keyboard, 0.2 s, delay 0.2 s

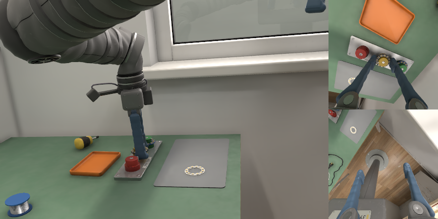R 314 9 645, 0 100 0, 79 0 61, 124. L -88 313 784, 2 100 6, -4 -6 100, 42. Camera 344, -3 27 96, 100 9 0

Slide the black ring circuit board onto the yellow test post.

L> z10
